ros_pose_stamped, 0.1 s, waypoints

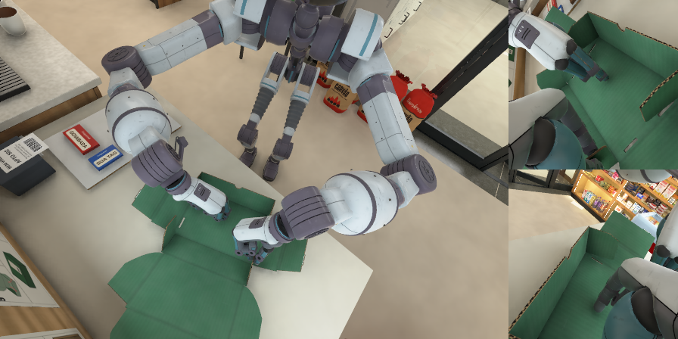R 773 -57 23, 0 0 -100, 3 100 0, 33, tips 22 24 153, 22 101 154, 9 53 90. L 861 109 69, 37 26 -89, 2 96 29, 0, tips 21 -47 152, 25 -66 155, 9 -56 79. Base. Camera 1017 52 740, -52 -4 -85, -33 93 16
right_pose: {position: {x: 0.7734, y: -0.0569, z: 0.0227}, orientation: {x: -0.014, y: -1.000, z: 0.000, w: 0.000}}
right_gripper: {position: 0.0334}
right_thumb: {thumb_x: 0.0219, thumb_y: 0.0236, thumb_z: 0.1527}
right_index: {index_x: 0.0216, index_y: 0.1012, index_z: 0.1543}
right_middle: {middle_x: 0.0086, middle_y: 0.0535, middle_z: 0.0896}
left_pose: {position: {x: 0.8610, y: 0.1090, z: 0.0691}, orientation: {x: 0.039, y: 0.972, z: 0.140, w: 0.186}}
left_gripper: {position: 0.0000}
left_thumb: {thumb_x: 0.0215, thumb_y: -0.0474, thumb_z: 0.1522}
left_index: {index_x: 0.0249, index_y: -0.0658, index_z: 0.1546}
left_middle: {middle_x: 0.0086, middle_y: -0.0556, middle_z: 0.0790}
base: {forward: 0.0000, left: 0.0000, turn_left: 0.000}

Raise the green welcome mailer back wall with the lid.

right_pose: {position: {x: 0.7761, y: -0.0609, z: 0.0035}, orientation: {x: -0.017, y: -1.000, z: 0.020, w: 0.002}}
right_gripper: {position: 0.0212}
right_thumb: {thumb_x: 0.0219, thumb_y: 0.0276, thumb_z: 0.1527}
right_index: {index_x: 0.0226, index_y: 0.0892, index_z: 0.1543}
right_middle: {middle_x: 0.0086, middle_y: 0.0535, middle_z: 0.0856}
left_pose: {position: {x: 0.8505, y: 0.1080, z: 0.0574}, orientation: {x: 0.043, y: 0.972, z: 0.140, w: 0.187}}
left_thumb: {thumb_x: 0.0237, thumb_y: -0.0670, thumb_z: 0.1449}
left_index: {index_x: 0.0288, index_y: -0.0445, index_z: 0.1451}
left_middle: {middle_x: 0.0087, middle_y: -0.0548, middle_z: 0.0795}
base: {forward: 0.0001, left: 0.0000, turn_left: 0.000}
